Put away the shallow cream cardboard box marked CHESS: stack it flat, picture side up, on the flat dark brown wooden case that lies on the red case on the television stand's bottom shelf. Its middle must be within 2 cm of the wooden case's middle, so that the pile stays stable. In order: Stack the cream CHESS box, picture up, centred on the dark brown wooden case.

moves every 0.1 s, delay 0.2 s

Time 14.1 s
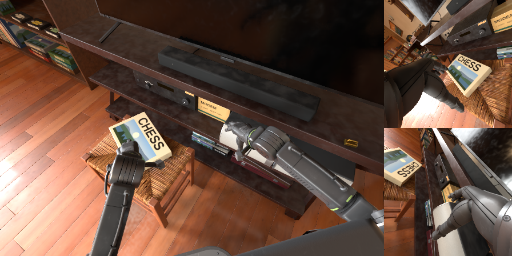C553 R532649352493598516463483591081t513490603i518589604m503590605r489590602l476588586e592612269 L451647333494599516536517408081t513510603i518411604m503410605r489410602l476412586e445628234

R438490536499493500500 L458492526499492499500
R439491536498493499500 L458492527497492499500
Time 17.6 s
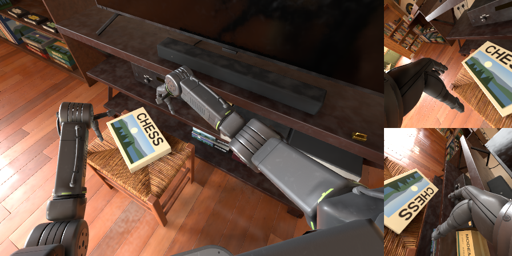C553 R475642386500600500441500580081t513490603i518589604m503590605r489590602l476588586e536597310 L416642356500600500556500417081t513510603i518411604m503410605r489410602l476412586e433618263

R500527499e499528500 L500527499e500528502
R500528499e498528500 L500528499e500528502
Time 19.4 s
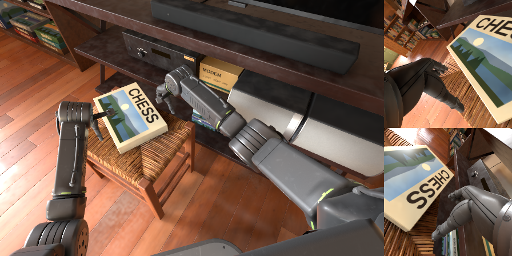C553 R475640386501600500441500580081t513490603i518589604m503590605r489590602l476588586e536596310 L416641356500600500556500417081t513510603i518411604m503410605r489410602l476412586e433616264

hold
hold
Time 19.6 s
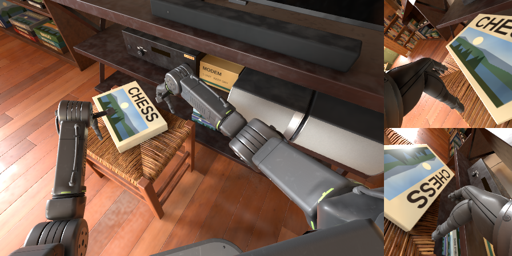C553 R475640386500600500441500580081t513490603i518589604m503590605r489590602l476588586e536596310 L416640356500600500556500417081t513510603i518411604m503410605r489410602l476412586e433616264

R500505499 L501505499
R500511499 L502511499
R500522498 L503522500
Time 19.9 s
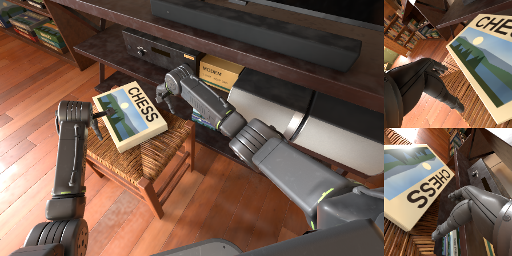C553 R475640386500600500441500580081t513490603i518589604m503590605r489590602l476588586e536596310 L416641356500600500556500417081t513510603i518411604m503410605r489410602l476412586e433616264

R499531497 L504531501e499502496
R496533496 L506534502e494501497
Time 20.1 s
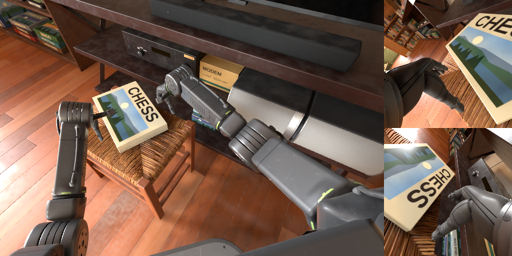C553 R475642386500600500441500581081t513490603i518589604m503590605r489590602l476588586e536596310 L416642356500600500556500417081t513510603i518411604m503410605r489410602l476412586e433617263

R494530494 L508530503e491498499
R490520492 L511520506e491496504
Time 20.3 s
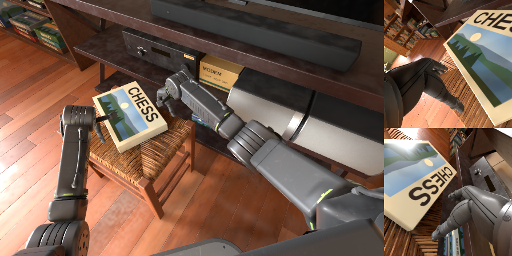C553 R475648386500600500441500580081t513490603i518589604m503590605r489590602l476588586e534597309 L417648356500600500556500417081t513510603i518411604m503410605r489410602l476412586e433617262

R487511490 L514511508e492493508
R486504490 L515504509e494493510
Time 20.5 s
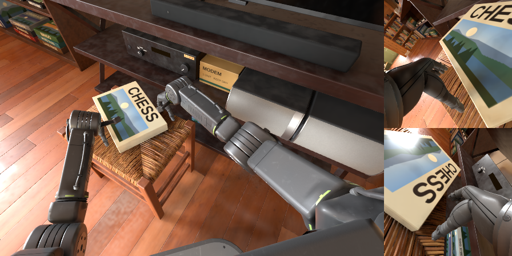C553 R474653385500600500441500580081t513490603i518589604m503590605r489590602l476588586e532597308 L418653357500600500556500417081t513510603i518411604m503410605r489410602l476412586e432616262

R487501491 L513501507e496493509
R490500493 L510499505
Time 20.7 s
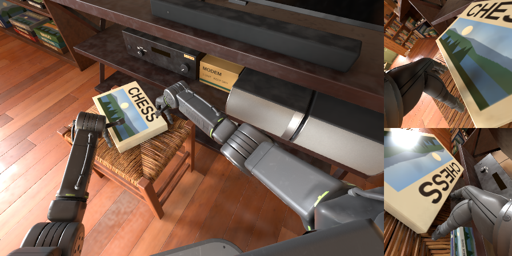C553 R471655384501600500441500581081t513490603i518589604m503590605r489590602l476588586e530597307 L420655359500600500556500417081t513510603i518411604m503410605r489410602l476412586e430615264

R493499494i503500500
R495496494 L507496503t505501500i505500500
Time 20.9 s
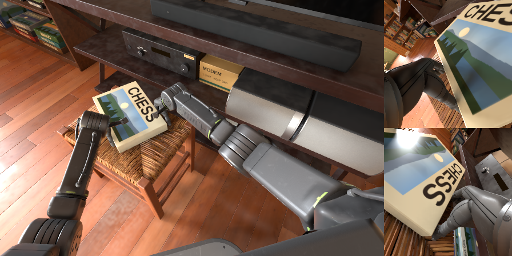C553 R470655383500600500441500581081t513490603i513589604m503590605r489590602l476588586e530597307 L421655360500600500557500418081t509510603i514411604m503410605r489410602l476412586e429615264

R496490494i507501500 L506491502500502500500t507501500i507500500e495496504
R497480493i508501501 L506480501500503500500t508501500e488494504
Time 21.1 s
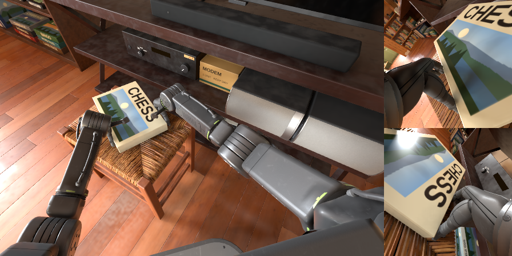C553 R470655383500600500442500582081t512490603i511588604m502590605r489590602l476588586e530598307 L421655360500600500557500418081t508510603i513411604m503410605r489410602l476412586e429615265

R498471490i509502501 L506470500500504500500t509503500i508498500e481491504
R503467482i510501501 L508466497500508500500t509504500i508498501e477491501
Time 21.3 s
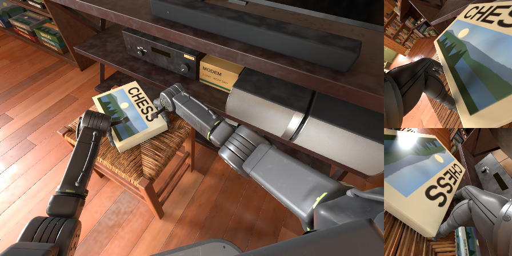C553 R470654382500600500443500582081t512490603i511588604m502589605r489590602l476588586e531598307 L422654359500600500557500418081t508508603i513413604m503410605r489410602l476412586e428614264

R509469474501498500500i511501500 L510469494500512501500i508498500e478493498
R513477466i512501500 L511478492500515501500t511501500i507498500
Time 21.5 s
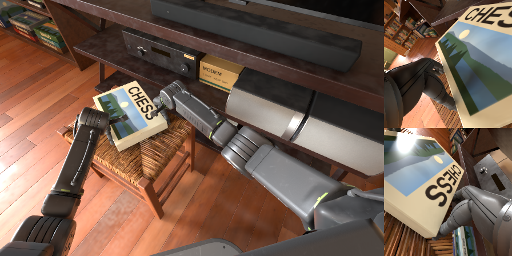C553 R471649381500600500443500582081t512490603i511589604m502590605r489590602l476588586e535600306 L422650359501600500556500417081t508510603i514412604m503410605r489410602l476412586e424613264

R515486462e536519488 L512487491500517501500t512499501i508499500
R516494460500498500500i512502500e538515489 L512493491500518500500t511498501
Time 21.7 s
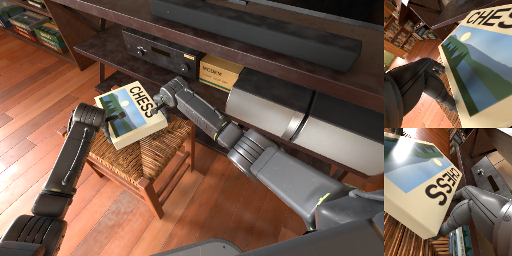C553 R473645378500600500443500582081t512490603i512588604m502590605r489590602l476588586e540603304 L422645358500600500551500414081t509513602i515412604m503410605r489410602l476412586e420612263

R515497460i513502500 L513495491501518500500t511497501i508498499
R515498459 L514496492501518500500t511498501i509498499
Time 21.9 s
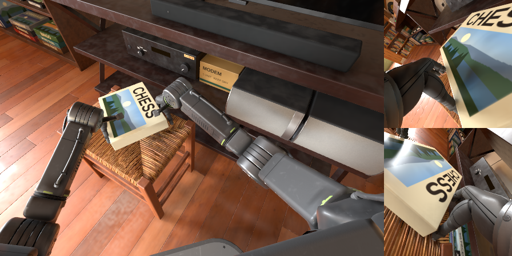C553 R476643373500600501444500583081t513490603i513588604m503590605r489590602l476588586e546606302 L423644356500600500543500410081t510513602i515412604m503410605r489410602l476412586e418612261

R514498459i514503499 L515497492501518500500t511498501i509498499
R513498459500497500500i514505498 L516498493500518500500t511498501i510497499
